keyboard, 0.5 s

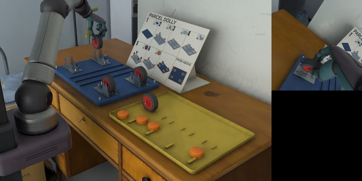R -199 508 1658, 0 100 0, 81 0 58, 20, tips 15 30 124, 24 65 125, 7 65 125, -10 43 56, -22 42 51. Base. Camera 661, 0 44 90, 100 0 0

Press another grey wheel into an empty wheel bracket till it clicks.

> d2 f39 s1 x14
